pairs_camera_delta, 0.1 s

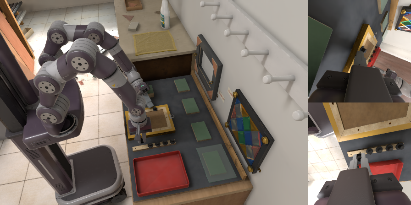R -57 168 1026, 4 70 71, 98 -15 9, 13. L -21 15 1220, 50 86 -9, 28 -26 -92, 0. Base. Camera 923, -5 -71 -71

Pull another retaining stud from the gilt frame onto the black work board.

R: position x=+4 y=+19 z=+6 rotation rx=-0.5 ry=+0.1 rz=+0.0 grip=-13 | L: position x=+0 y=+8 z=+7 rotation rx=+0.9 ry=-0.8 rz=+0.6 | base forward=+0 left=+0 turn_left=+0.0
